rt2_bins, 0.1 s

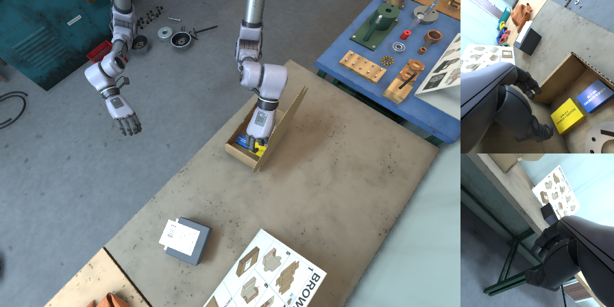R 468 -279 49, 40 0 -91, 65 71 29, 32, tips 15 24 124, 23 70 125, 5 70 125, -13 71 122, -33 72 110. L 548 226 112, 14 22 -97, -84 55 0, 57, tips 15 -10 124, 24 -82 125, 5 -83 125, -11 -40 65, -27 -38 59. Base. Camera 860 164 802, -35 -6 -93, -3 100 -5

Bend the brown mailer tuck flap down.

0 128 128 128 128 128 128 162 128 125 129 128 131 129 128 129 128 128 126 127 128 128 128 128 128 128 128 128 128 102 128 128 128 128 128 128 128 128 128 128 128 128 128 128 128 128 128 128
